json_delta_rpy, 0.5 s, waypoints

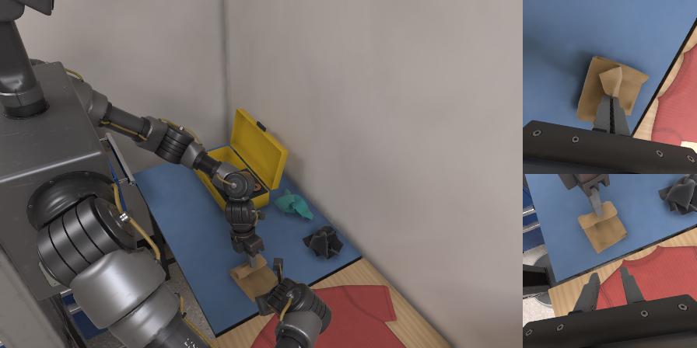R 434 -219 140, 18 50 -85, 97 -20 9, 34. L 473 -36 63, 7 -22 -97, 15 -96 23, 3. Base. Camera 88 -672 1072, 41 64 -65, 85 -52 3

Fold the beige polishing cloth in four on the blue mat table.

{"right": {"position": {"x": -0.1, "y": 0.0, "z": -0.3}}, "left": {"position": {"x": 3.8, "y": -41.8, "z": -27.4}, "rotation": {"roll": 0.6, "pitch": 0.9, "yaw": 0.4}, "grip": 0.00}}
